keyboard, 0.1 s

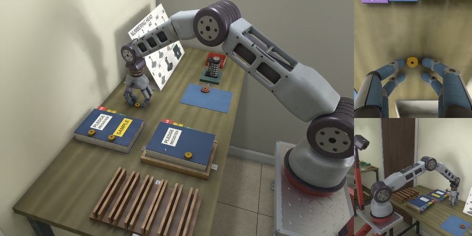R -133 730 967, 2 100 8, -96 -1 26, 37, tips 18 -26 147, 18 27 147, -18 26 147, -18 -26 147. Base. Camera 747, 3 65 76, 100 -5 0

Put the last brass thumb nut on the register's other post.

> r1 x21 thumb 0 4 0 index 0 -3 0 middle 0 -4 0 ring 0 4 0
